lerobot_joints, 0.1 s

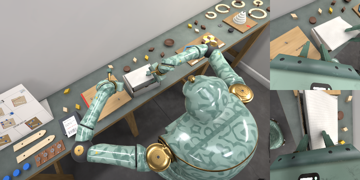R joints 100 29 -83 116 -140 95 -34, 504 -30 992, 41 26 -87, 90 0 43, 48. L joints 108 57 -88 112 108 -65 27, 561 168 1047, 45 -49 -75, -74 -67 -1, 35. Torso joints 263. Base. Camera 47 305 1829, 46 -21 -87, -55 -83 -9
{"right_j1.pos": 99.9, "right_j2.pos": 29.2, "right_j3.pos": -82.7, "right_j4.pos": 116.3, "right_j5.pos": -140.4, "right_j6.pos": 95.1, "right_j7.pos": -34.4, "right_grip.pos": 44, "left_j1.pos": 108.3, "left_j2.pos": 57.0, "left_j3.pos": -87.8, "left_j4.pos": 111.8, "left_j5.pos": 108.0, "left_j6.pos": -64.6, "left_j7.pos": 26.6, "left_grip.pos": 32, "t1.pos": 262.8, "forward.pos": 0.0, "left.pos": 0.0, "turn_left.pos": 0.0}

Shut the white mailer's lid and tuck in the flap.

{"right_j1.pos": 99.5, "right_j2.pos": 28.5, "right_j3.pos": -81.1, "right_j4.pos": 111.5, "right_j5.pos": -133.1, "right_j6.pos": 96.2, "right_j7.pos": -38.6, "right_grip.pos": 46, "left_j1.pos": 107.2, "left_j2.pos": 57.2, "left_j3.pos": -86.5, "left_j4.pos": 109.3, "left_j5.pos": 113.8, "left_j6.pos": -65.8, "left_j7.pos": 17.7, "left_grip.pos": 35, "t1.pos": 262.7, "forward.pos": 0.0, "left.pos": 0.0, "turn_left.pos": 0.0}
